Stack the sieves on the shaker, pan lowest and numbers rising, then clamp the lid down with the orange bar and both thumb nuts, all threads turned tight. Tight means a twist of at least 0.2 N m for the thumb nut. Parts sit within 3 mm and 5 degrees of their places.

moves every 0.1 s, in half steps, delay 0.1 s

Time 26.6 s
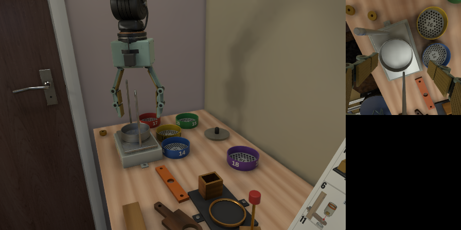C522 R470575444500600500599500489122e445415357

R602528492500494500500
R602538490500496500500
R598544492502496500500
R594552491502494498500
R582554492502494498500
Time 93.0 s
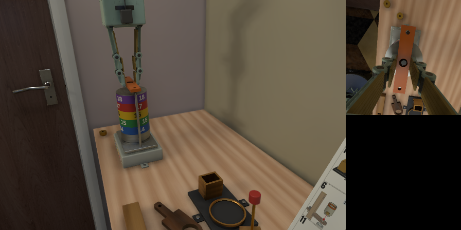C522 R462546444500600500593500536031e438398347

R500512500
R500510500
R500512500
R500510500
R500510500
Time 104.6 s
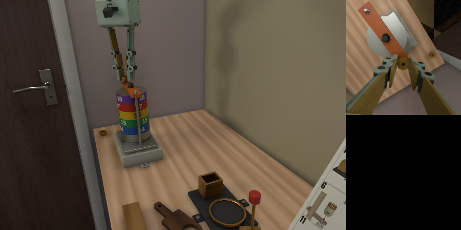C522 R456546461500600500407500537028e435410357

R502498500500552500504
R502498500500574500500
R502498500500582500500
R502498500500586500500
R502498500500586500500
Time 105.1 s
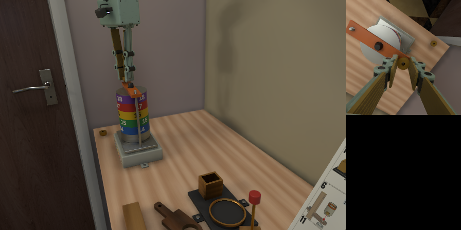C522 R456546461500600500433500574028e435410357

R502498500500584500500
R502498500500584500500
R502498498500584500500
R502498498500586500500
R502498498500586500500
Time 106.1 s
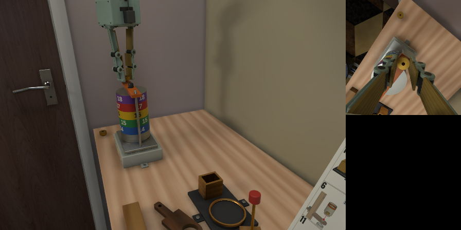C522 R456546461500600500571500571028e435410357

R502498498500584500500
R502498498500584500500
R502498498500584500500
R502498498500584500500
R502498498500584500500
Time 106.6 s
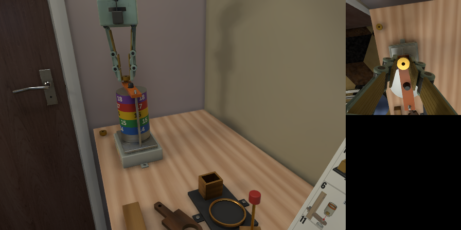C522 R456546461500600500600500502028e435410357

R502498498500586500500
R502498498500586500500
R502498498500584500500
R502498498500584500500
R500498498500584500500
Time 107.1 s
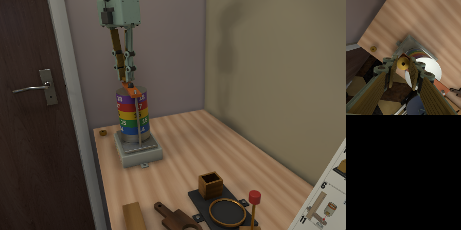C522 R456546461500600500574500433028e435410357

R500498498500586500500
R500498498500586500500
R502498498500584500500
R502498498500584500500
R502498498500584500500
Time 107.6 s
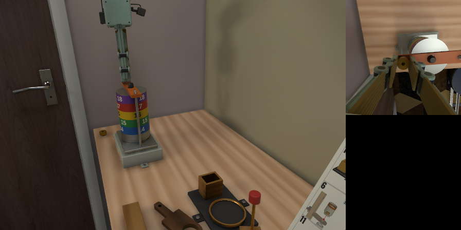C522 R456546461500600500500500400028e435410357

R500498498500586500500
R500498498500586500500
R500498500500584500500
R502498500500584500500
R502498500500584500500
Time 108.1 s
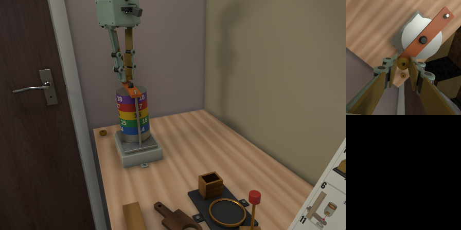C522 R456546461500600500431500428028e435410357

R502498500500584500500
R500498500500584500500
R500498500500584500500
R502498500500566500500
R502498500500532500500
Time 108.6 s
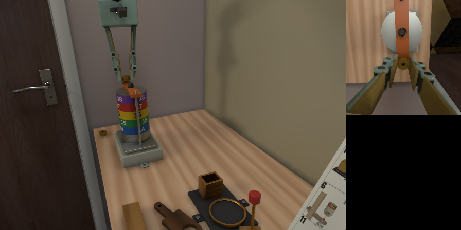C522 R456546461500600500401500488028e435410357

R502498500500508500500
hold
hold
R502498500500500500511
hold
hold
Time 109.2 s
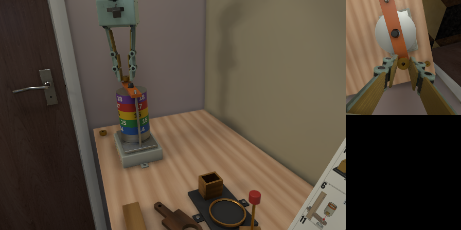C522 R456546461500600500400500503028e435410357

R500498500500498500500
hold
hold
R500502500500482500500
R500500498500450500500
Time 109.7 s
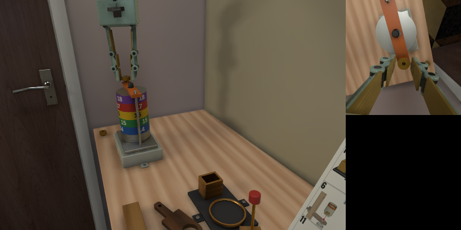C522 R456546461500600500400500503039e435410357

R500500500500424500500
R500500500500416500500
R500500500500416500500
R500500500500416500500
R500500500500416500500
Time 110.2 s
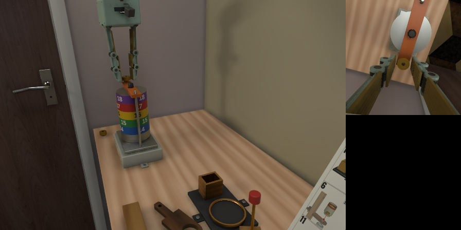C522 R456546461500600500417500445039e435410357

R500500500500416500500
R500500500500418500500
R500500500500418500500
R500500500500416500500
R500500500500416500500
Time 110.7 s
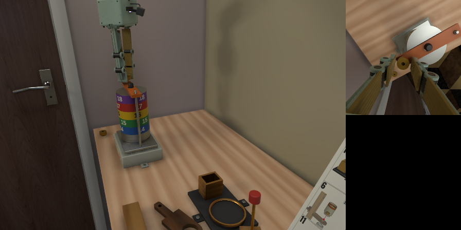C522 R456546461500600500485500401039e435410357

R500500500500416500500
R500500500500418500500
R500500500500418500500
R500500500500416500500
R500500500500416500500
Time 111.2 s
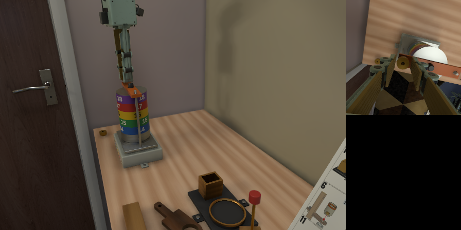C522 R456546461500600500557500418039e435410357

R500500500500416500500
R500500500500416500500
R500500500500418500500
R500500500500418500500
R500500500500416500500
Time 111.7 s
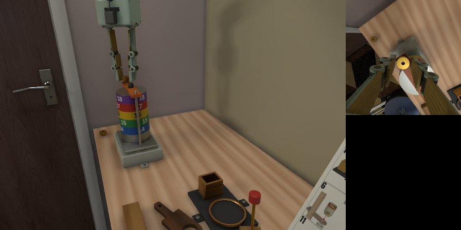C522 R456546461500600500596500473039e435410357

R500500500500416500500
R500500500500418498500
R500500500500416500500
R500500500500416500500
R502500500500418500500
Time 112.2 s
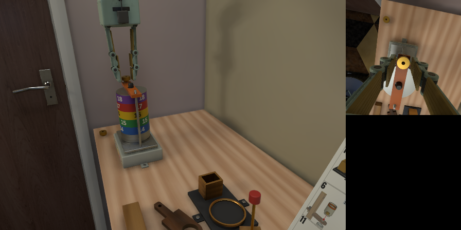C522 R456546461500600500588500547039e435410357

R500500500500418500500
R500500500500416500500
R500502500500416500500
R500500500500416500500
R500500500500416500500
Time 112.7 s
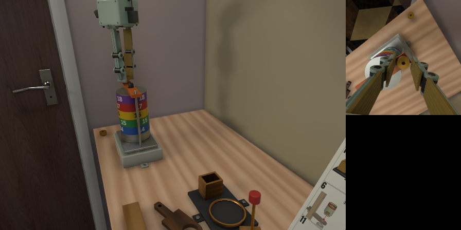C522 R456546461500600500524500597039e435410357

R500500500500418500500
R500500500500418500500
R500498500500416500500
R500500500500416500500
R500500500500416500500
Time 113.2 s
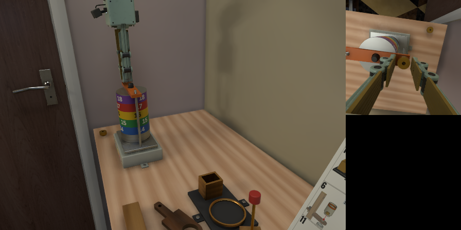C522 R456546461500600500451500587039e435410357

R500500500500418500500
R500500500500418500500
R500500500500434500500
R500500500500466500500
hold
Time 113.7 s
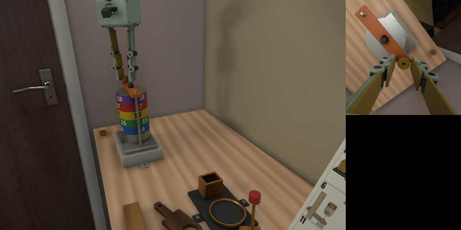C522 R456546461500600500409500541039e435410357

hold
R500500500500502500483
hold
hold
hold
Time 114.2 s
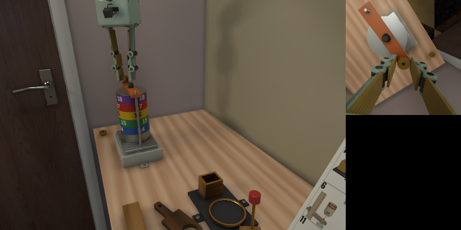C522 R456546461500600500407500537029e435410357

hold
hold
R502500498500506500493
R502500498500534500504
R502500500500564500500
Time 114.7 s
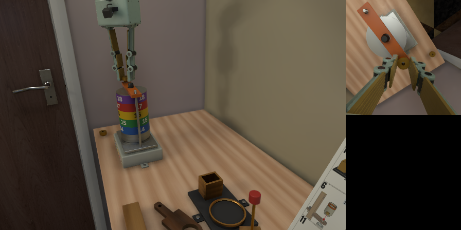C522 R456546461500600500409500541028e435410357

R502500500500580500500
R502500500500584500500
R502500498500584500500
R502500498500586500500
R502500498500586500500
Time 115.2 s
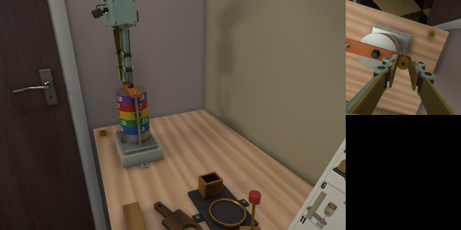C522 R456546461500600500458500591028e435410357

R502500498500586500500
R502500498500584500500
R502500498500584500500
R502500498500584500500
R502500498500584500500
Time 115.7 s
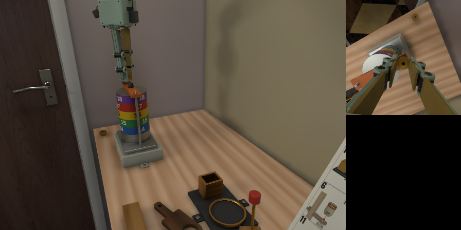C522 R456546461500600500532500595028e435410357

R502500498500586500500
R502500498500586500500
R502500498500584500500
R502500498500584500500
R502500498500586500500
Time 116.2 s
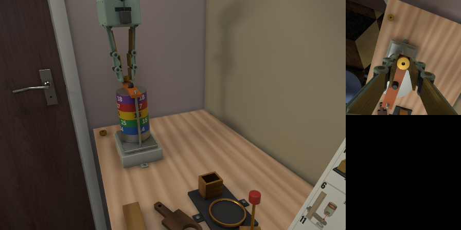C522 R456546461500600500592500540028e435410357

R502500498500586500500
R502500498500584500500
R502500498500584500500
R502500498500584500500
R502500498500584500500
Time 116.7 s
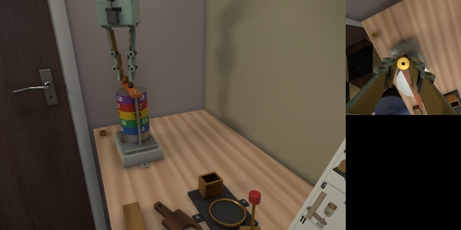C522 R456546461500600500596500472028e435410357

R502500498500586500500
R502500498500586500500
R502500498500584500500
R502500498500584500500
R502500498500584500500
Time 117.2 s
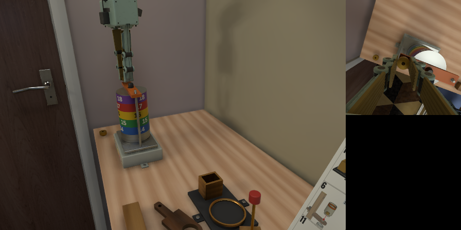C522 R456546461500600500551500414028e435410357

R502500498500584500500
R502500498500586500500
R502500498500586500500
R502500498500584500500
R502500498500584500500
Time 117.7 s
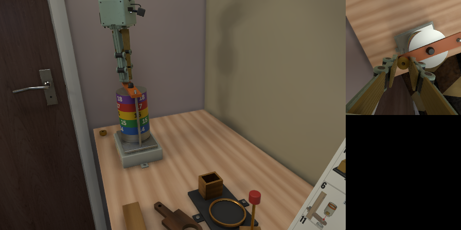C522 R456546461500600500477500403028e435410357

R502500498500584500500
R502500500500586500500
R502500500500586500500
R502500500500584500500
R502500498500584500500
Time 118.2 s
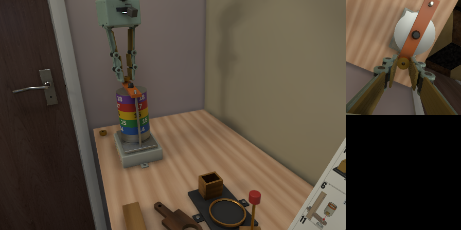C522 R456546461500600500416500445028e435410357

R502500498500586500500
R502500498500580500500
R502500500500550500500
R502500500500520500500
hold
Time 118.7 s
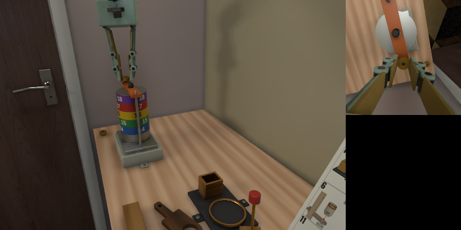C522 R456546461500600500400500502028e435410357

hold
R502500498500500500510
hold
hold
hold
R500498500
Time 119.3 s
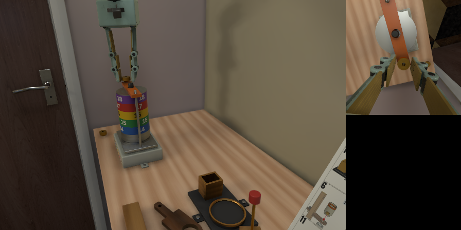C522 R456547461500600500400500502039e435410357

hold
R500500502500494500500
R500500500500466500500
R500500500500436500500
R500500500500420500500
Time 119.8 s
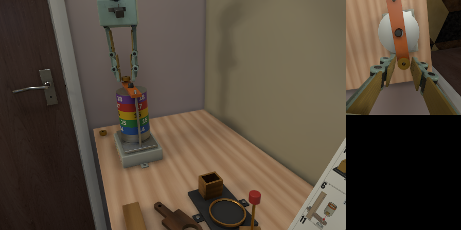C522 R456546461500600500401500487039e435410357

R500500500500416500500
R500500500500416500500
R500500500500416500500
R500500500500416500500
R500500500500418500500
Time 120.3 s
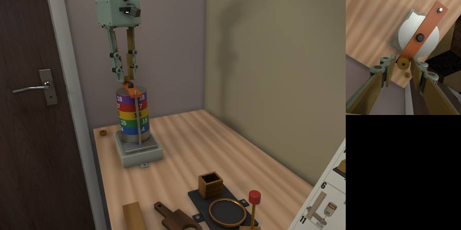C522 R456546461500600500437500422039e435410357

R500500500500418500500
R500500500500416500500
R500500500500416500500
R500500500500416500500
R500500500500418500500
